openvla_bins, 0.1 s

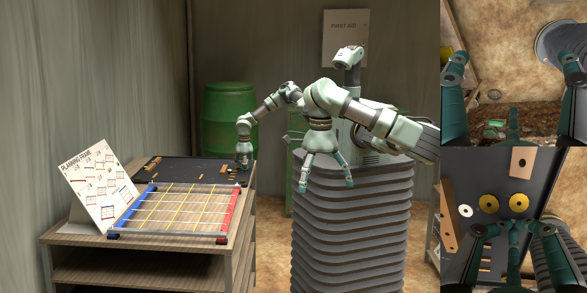R 126 117 2373, 2 97 26, 88 11 -47, 7, tips 0 -11 146, 10 6 146, -10 6 146. L 269 96 1242, 2 97 26, -30 -24 92, 142, tips 0 82 147, 71 -41 147, -71 -41 147. Base. Camera 743, -2 -97 -26

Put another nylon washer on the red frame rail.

128 126 127 128 128 128 0 128 128 128 128 128 128 129 128 128 128 128 128 128 128 128 255 128 128 128 128 128 128 128 128 128 128 128 128
